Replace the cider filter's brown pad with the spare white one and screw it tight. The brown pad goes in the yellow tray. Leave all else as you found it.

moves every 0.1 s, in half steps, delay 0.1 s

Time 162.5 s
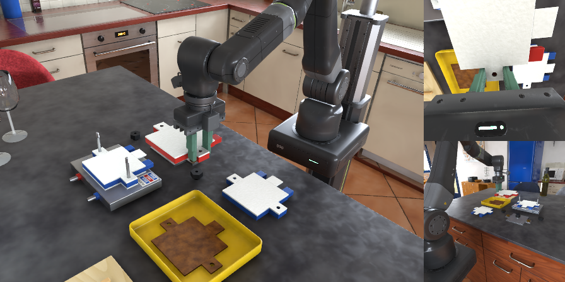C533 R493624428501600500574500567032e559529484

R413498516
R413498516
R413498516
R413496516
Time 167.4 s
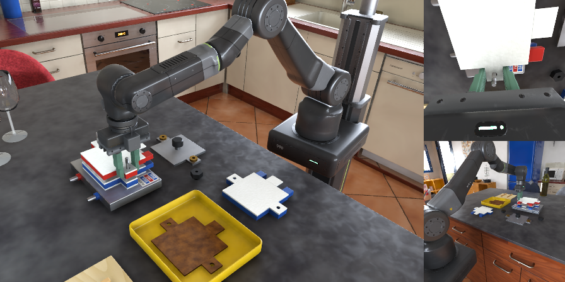C533 R452643434500600500574500567032e529554476

R501506502
R501508502
R501506502
R503502501
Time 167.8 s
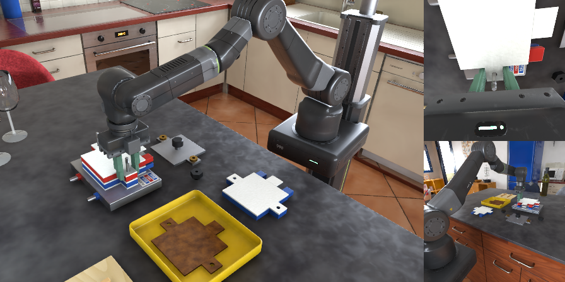C533 R451645434500600500574500567032e528554476

hold
hold
R503500501500500500514
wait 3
R503488501
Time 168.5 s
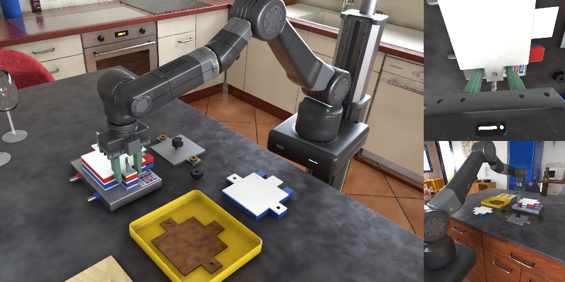C533 R451646434500600500574500567046e528555476

R503462501
R507436501
R526418497
R551422493
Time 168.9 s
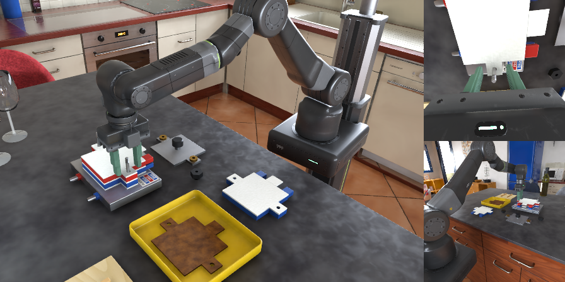C533 R452639434500600500574500567046e530552477

R581450490
R601482485
R609496483
R612498484
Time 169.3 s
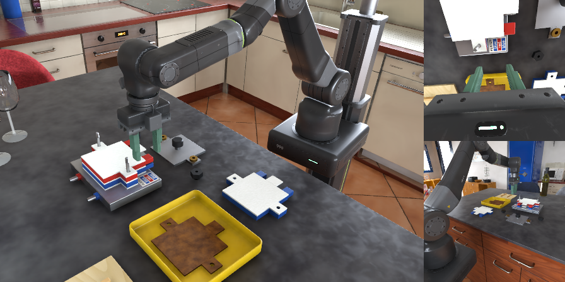C533 R467628432500600500574500567046e542540479

R610498485
R610498485
R610500485
R610498485
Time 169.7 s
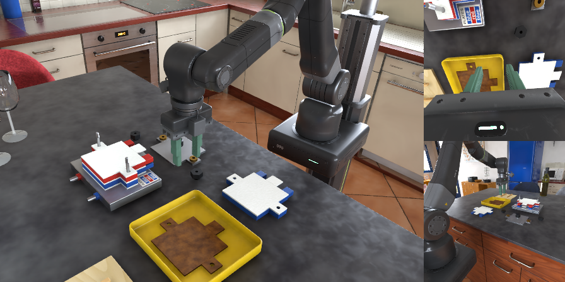C533 R491628428500600500574500567046e556531482

R610498485
R610498485
R609498486
R609500486
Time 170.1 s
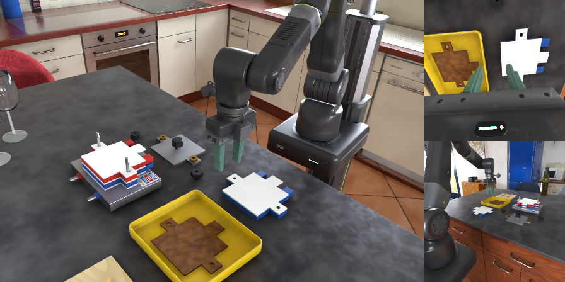C533 R515628424500600500574500567046e569525485

R609502486
R600516486
R572548490
R545574494
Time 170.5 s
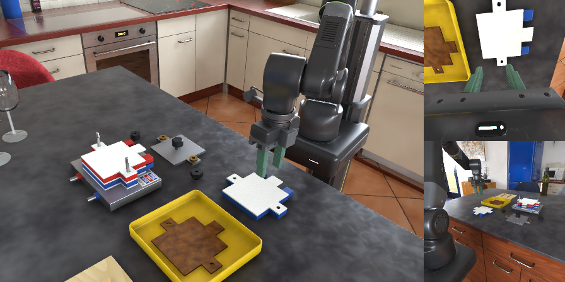C533 R538629420500600500574500567046e580521487

R520574498
R505554502
R499526503
hold
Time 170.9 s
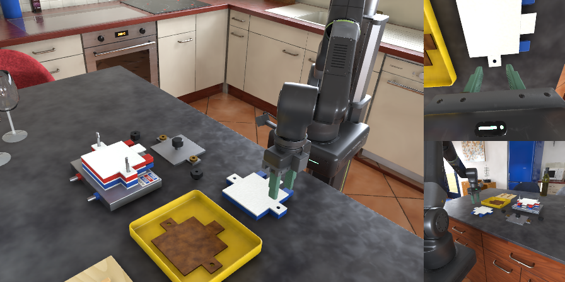C533 R544644419500600500574500567046e580525480

hold
hold
hold
R499498503
R497498504
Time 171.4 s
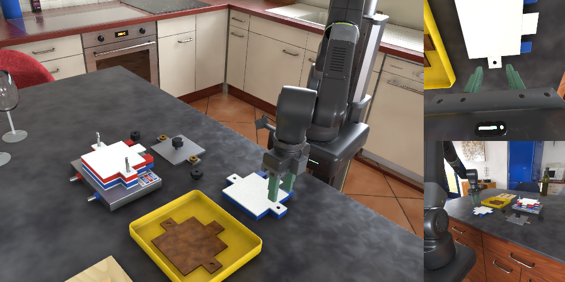C533 R544645419500600500574500567046e580525479

hold
hold
R502518504
R504538503
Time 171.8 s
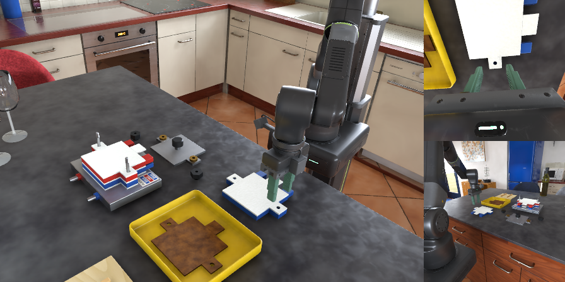C533 R543645419500600500574500567046e579525479

R504550503
R502550504
R502540504
R501526502
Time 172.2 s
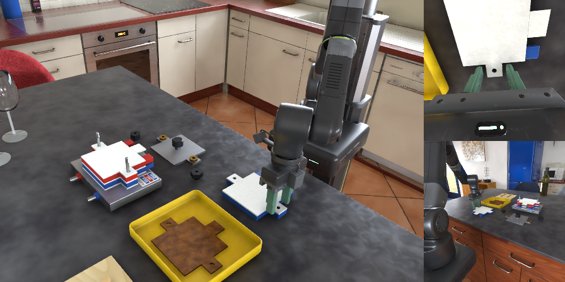C533 R544656420500600500574500567046e578529474

R501512502
hold
hold
R499498503498500501460
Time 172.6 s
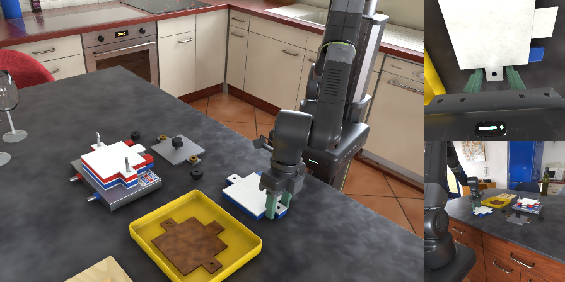C533 R544658420500600500574500567046e577530471

R499498503498500501460
R500498504500500500460
hold
R501500502500500500490
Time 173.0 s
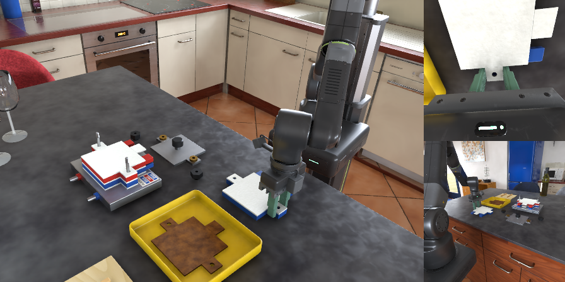C533 R544658420500600500574500567032e577530472

R501500502500500500490
R501500502500500500490
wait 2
R501482502
R501460502
R499436503
R500418504
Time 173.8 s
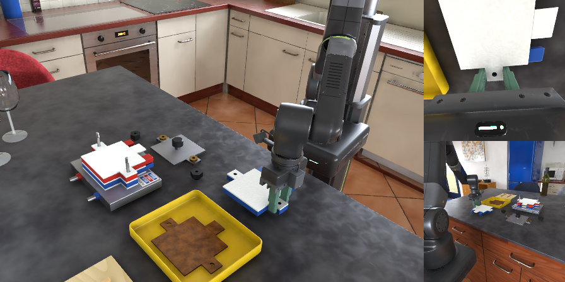C533 R544653420500600500574500567032e578529474

R499410503
R499412503
R496414502
R489418504
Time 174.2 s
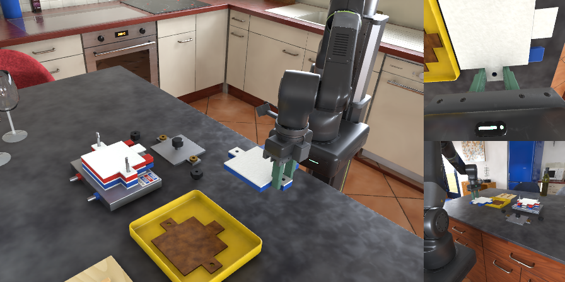C533 R544634420500600499574500567032e581522484

R461442508
R432470512
R416490514
R415496515
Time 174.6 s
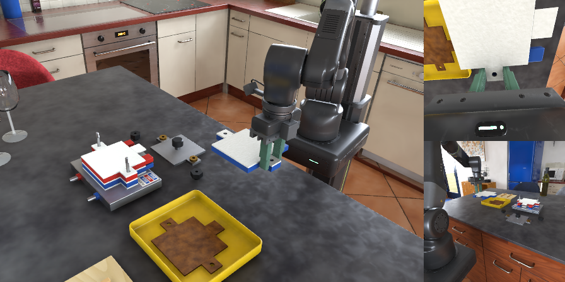C533 R533624421500600499574500567032e580520489

R415498515
R415498515
R415498515
R416498517
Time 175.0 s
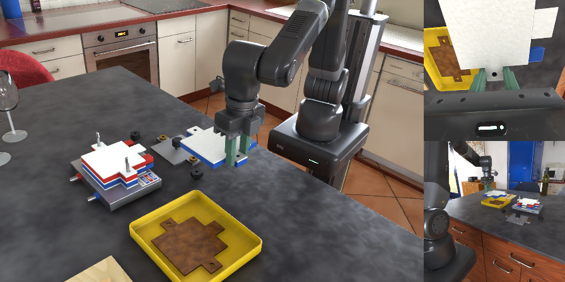C533 R515624424500600500574500567032e571523487

R416498517
R415498515
R415498515
R415498515
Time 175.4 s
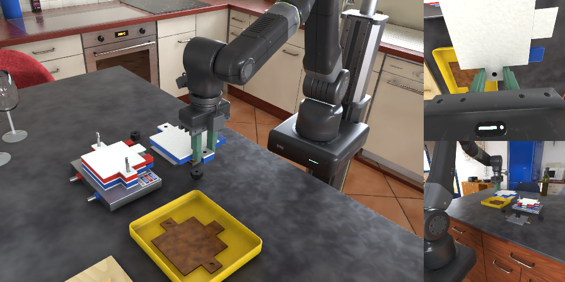C533 R496624427500600499574500567032e561528484

R416496514
R416498514
R416498514
R416498514
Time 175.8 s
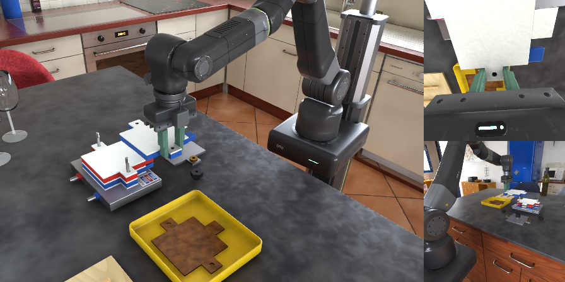C533 R477624430500600499574500567032e550534482

R417496516
R417498516
R424502515
R435506511
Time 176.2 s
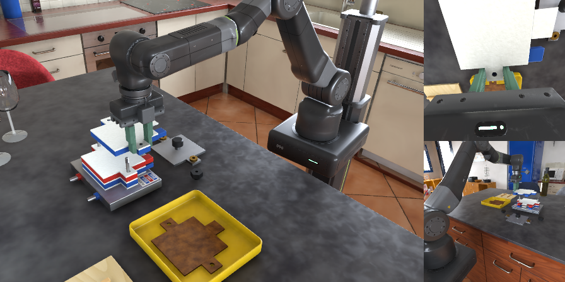C533 R459624433500600499574500567032e538543480

R460516506
R486524503
R501516502
hold
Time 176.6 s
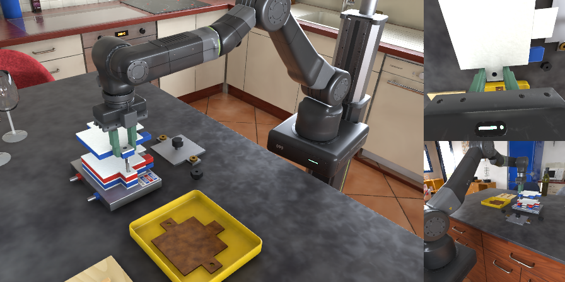C533 R451628434500600499574500567032e531550478

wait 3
R503498501
R504498500
hold
R504498500
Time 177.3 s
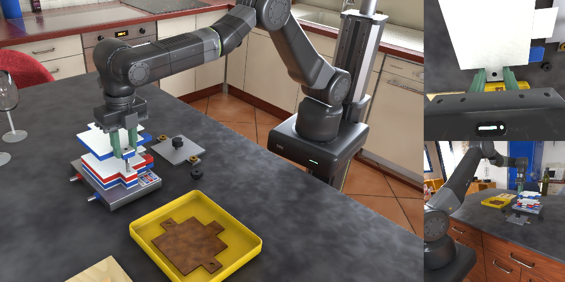C533 R451629434500600499574500567032e531550478

hold
hold
hold
R501498502503500501500
hold
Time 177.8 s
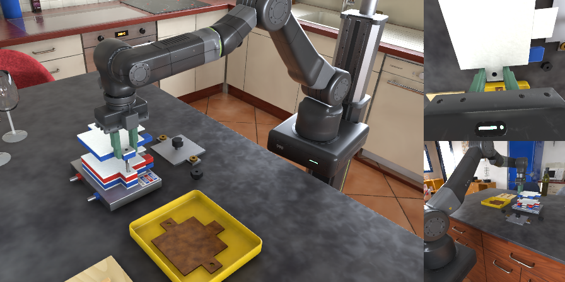C533 R451629434500600499574500567032e531550478

R503502501
R503504501
R503506501
R503506501
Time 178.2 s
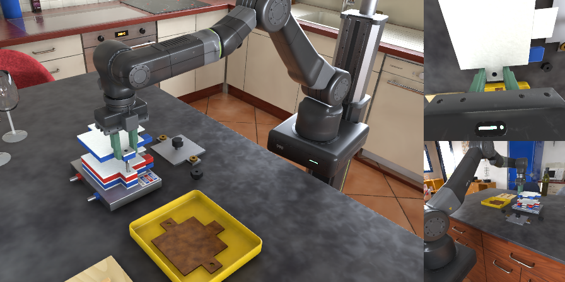C533 R451630434500600500574500567032e531550478

R503506501503500501500
R503508501505500502500
R503508501509500500500
R503506501509500500500
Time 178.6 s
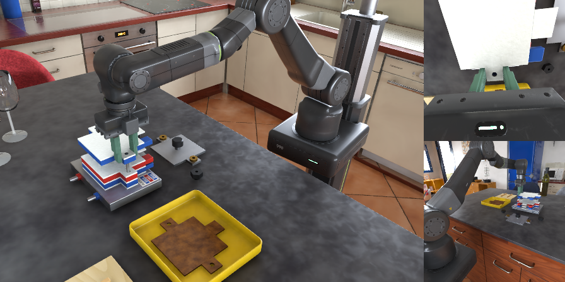C533 R451632434500600502574499567032e531551477

R502508499
R503508501
R503510501
R503508501
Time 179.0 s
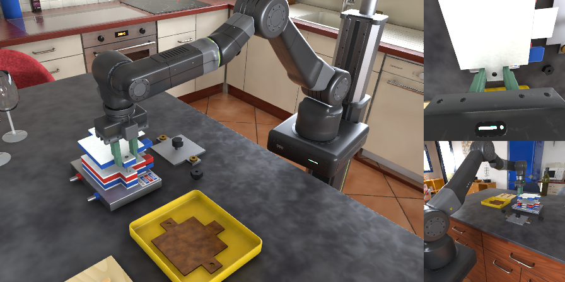C533 R451634434501600506574496567032e530553475

R503508501
R502506504
R503508505503502501500
R503508505
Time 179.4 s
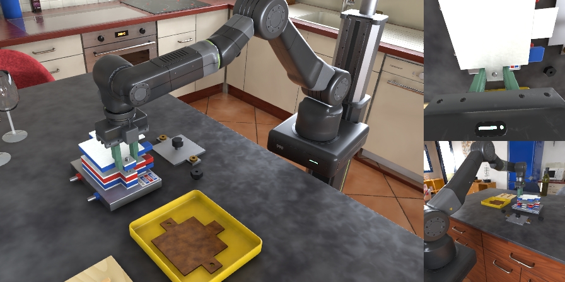C533 R451637434500600506574496567032e529554475

R504508503
R504508503500500500500
R503506501496500500500
R503504501489500501500
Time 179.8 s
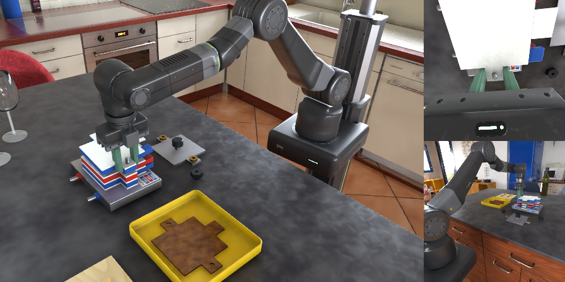C533 R451639434500600506575496566032e529554475

R503502501
R503504501496500502500
R503504501
hold
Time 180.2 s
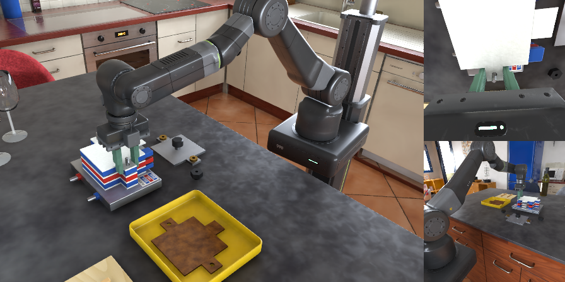C533 R451641434500600500575500567032e529553476

hold
R503500501500500500514
hold
hold
hold
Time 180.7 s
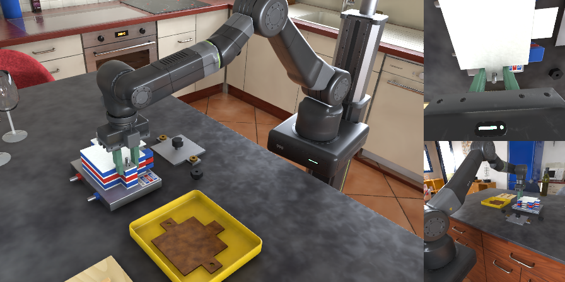C533 R451641434500600500575500567032e529553476

hold
hold
R501490502
R501466502
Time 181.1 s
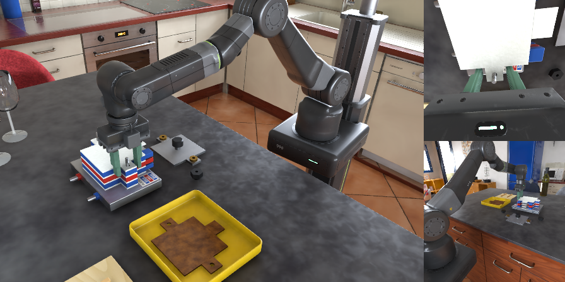C533 R451641434500600500575500567046e529553476

R508444510500492500504
R520436532500470500500
R532446558500448500500
R543470579500432500500
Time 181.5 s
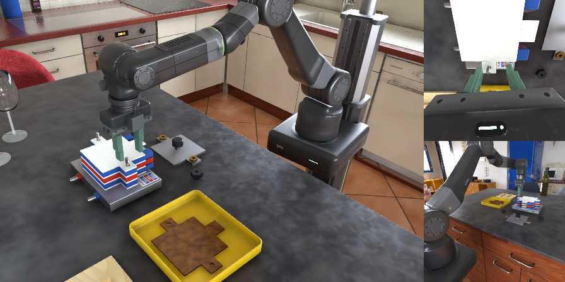C533 R454630439500600500564500577048e532548480

R549490589500420500500
R550498596500416500500
R550498596500416500500
R552498595502416499500
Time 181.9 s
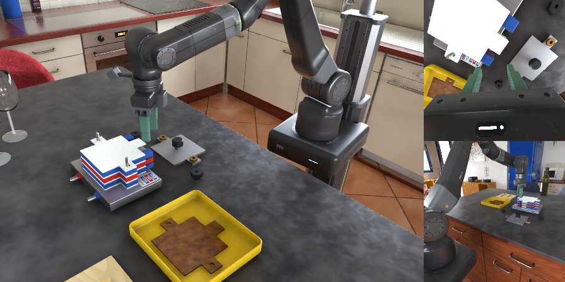C533 R464628458500600499510501600050e541534492

R551498593502416499500
R551498593502416499500
R546510584501424502500
R533542560501446502500
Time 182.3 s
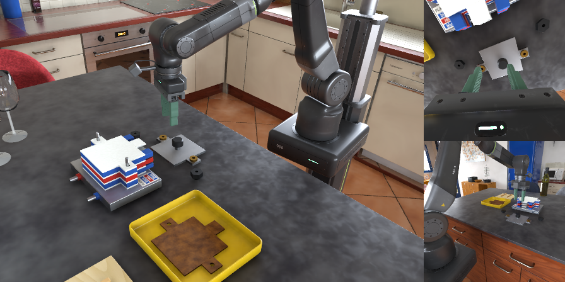C533 R475628478500600499450500586050e551525503

R518566533502468499500
R509566513
R504548503
R503524501
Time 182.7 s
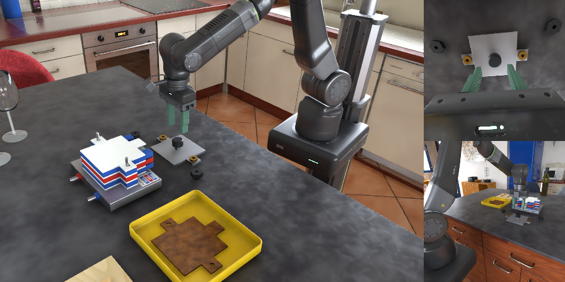C533 R478641485500600500433500574050e550525505

hold
hold
hold
R500516500
R500536500
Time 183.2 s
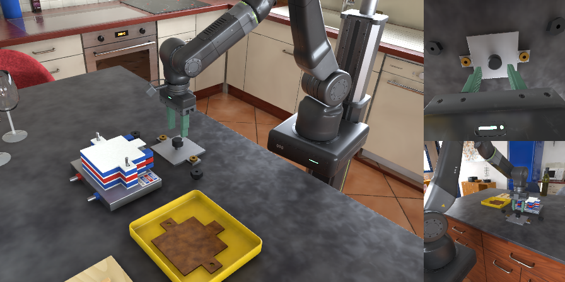C533 R478643485500600500433500574050e548526504

R501546502
R503542501
R503534501498498501500
R503524501
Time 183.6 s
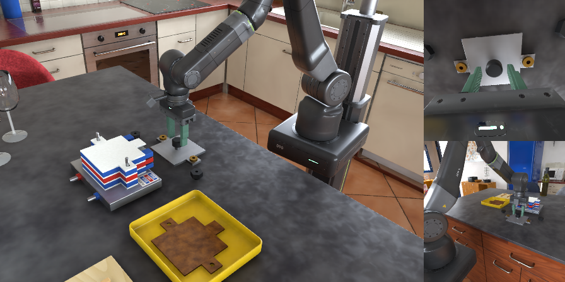C533 R478652485500600500433500575050e543529502

R503512501
R503502501
hold
R503498501500500500460
R503498501500500500460
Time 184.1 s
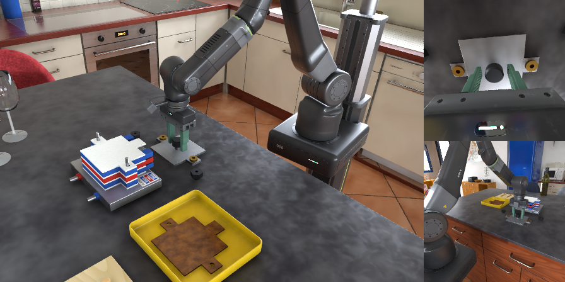C533 R478655485500600499433500574050e541530501

R503498501500500500460
hold
R503498501501500502466
hold
hold
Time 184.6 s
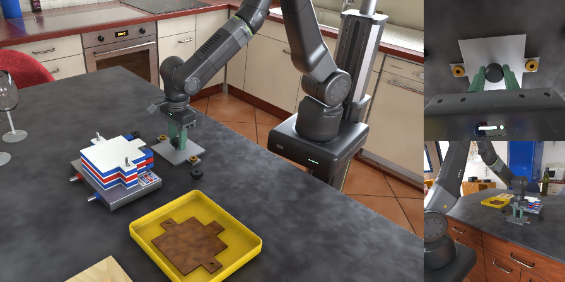C533 R478655485500600500433500574034e542530501

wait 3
R503480501
R503460501
R500430500
R503406501
R503398501
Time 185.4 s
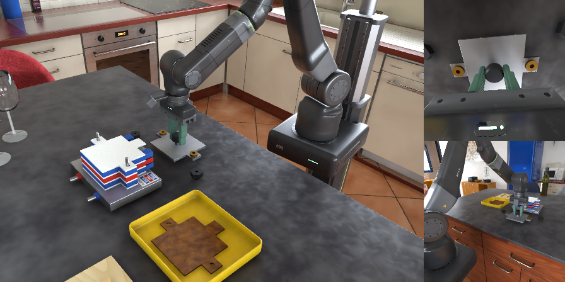C533 R478649485500600500433500574034e545528503

R502404499
R499408498
R493412492
R475434475
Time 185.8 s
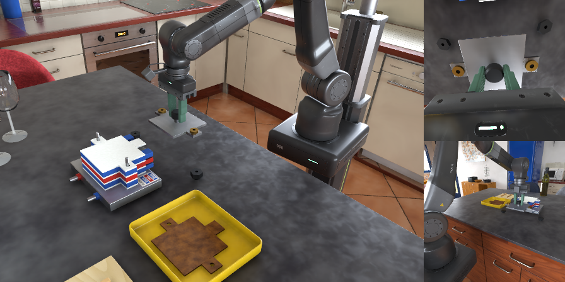C533 R478629485500600500433500574034e554522508

R457460455
R444480444
R440488441
R441492443
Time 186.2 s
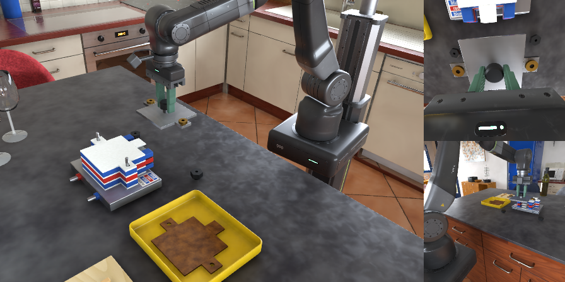C533 R469620476500600500433500574034e550525504

R443492442
R443492442
R442492440
R442490440
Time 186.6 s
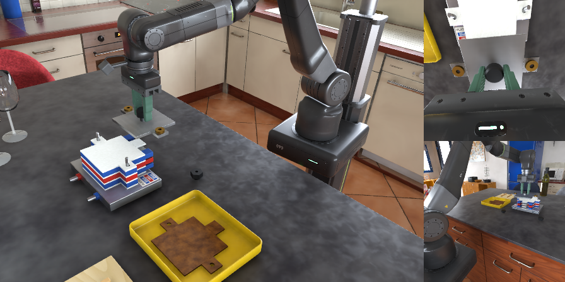C533 R456621464500600500433500574034e539534495

R443490442
R449494448
R455500456
R474510473
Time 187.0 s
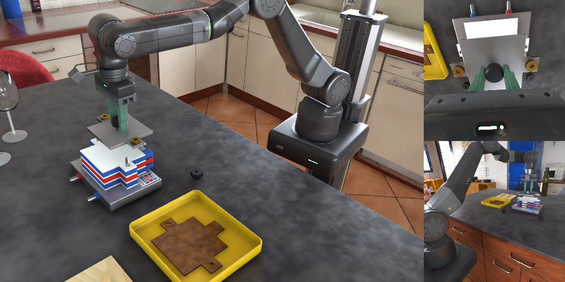C533 R443621451500600500433500574034e528547487

R492518490
R504508500
R505496502
hold
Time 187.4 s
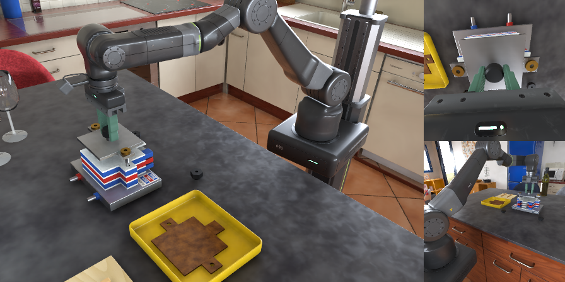C533 R439626448500600500433500574034e524552484

hold
hold
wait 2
R504490500500502500500
R504492498
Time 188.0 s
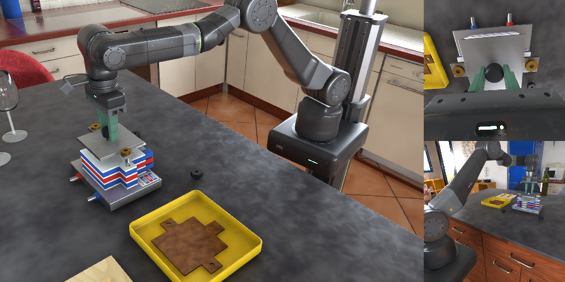C533 R439625448500600500433500574034e524553484

R504498498
R504500500
R504502503
R504500503
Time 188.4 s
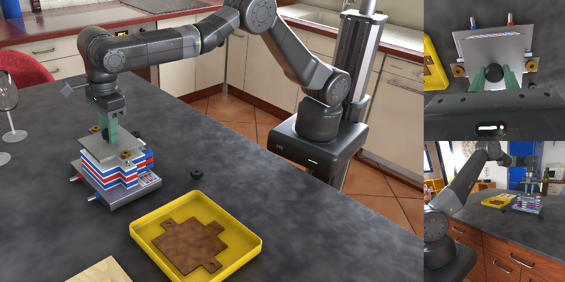C533 R439627448500600500433500575034e524553483

R504502500504500500500
R503502496512500500500
R503500494512500500500
R503498496
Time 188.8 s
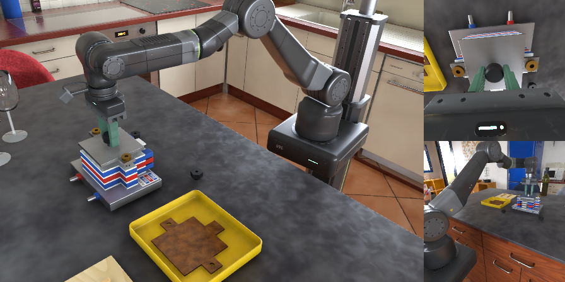C533 R439629447501600505433497574034e523555482

R501502497
R501502497498500501500
R501502497
R502500499494500501500
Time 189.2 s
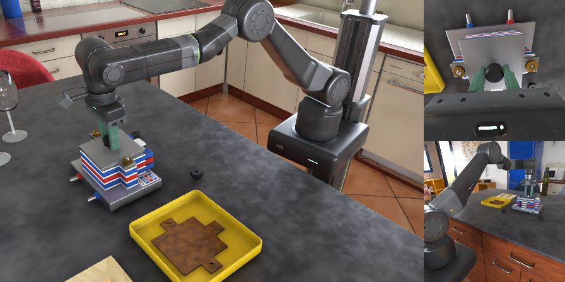C533 R439632447501600507433495574034e522557480

R503498501492500502500
R501498502492500502500
R502498504492500502500
R502496504494500501500
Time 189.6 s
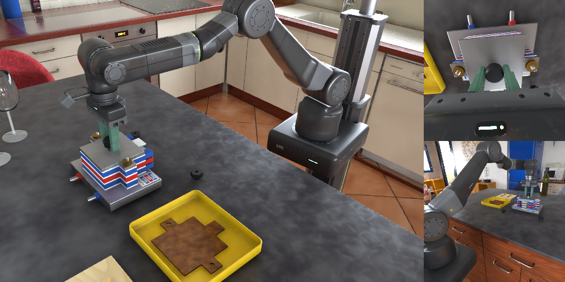C533 R439633448500600501433499574034e523555482

hold
hold
R504500500500500500517
hold
hold
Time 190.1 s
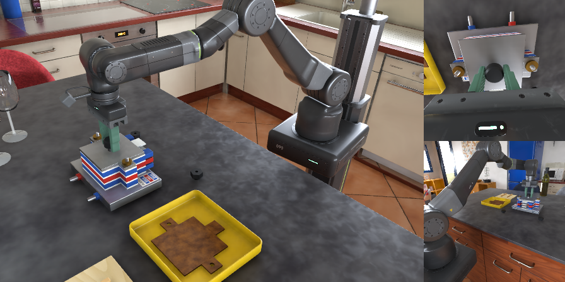C533 R439633448500600499433500574034e523554483

hold
R503496501
R503470501
R513448502500502500493
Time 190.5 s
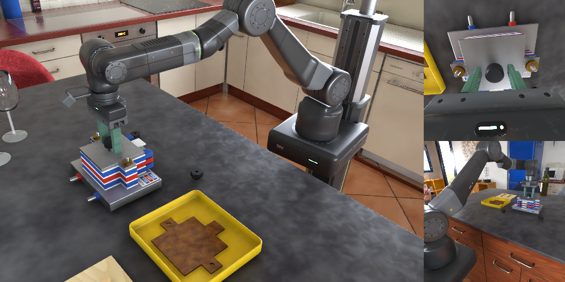C533 R439633448500600500433500574051e523554483

R548450504500506500500
R583466507500510500500
R604482507500514500500
R608494509500516500500
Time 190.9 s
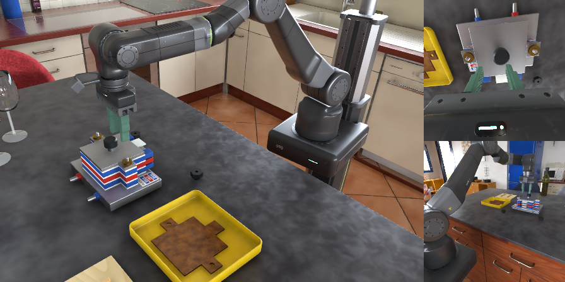C533 R448624448500600500436500577044e531545486

R610500508500514500500
R610498508500514500500
R610496508502516499500
R608500509501514497500
